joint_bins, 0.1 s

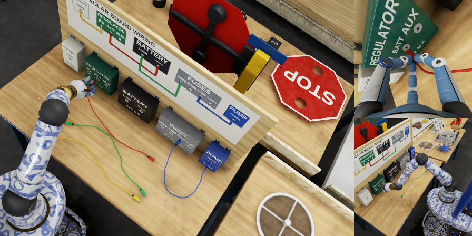R joints -10 45 23 107 51 -40 136, 665 216 84, 82 2 -57, -57 -4 -82, 5, tips 0 -10 145, 10 5 146, -9 4 146. Torso joints 552. Base. Camera -23 -411 1523, 49 12 -86, 55 -81 21

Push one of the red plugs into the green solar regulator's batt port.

128 129 127 126 128 129 127 0 128 128 128 128 128 128 128 128 128 128 128 128 128
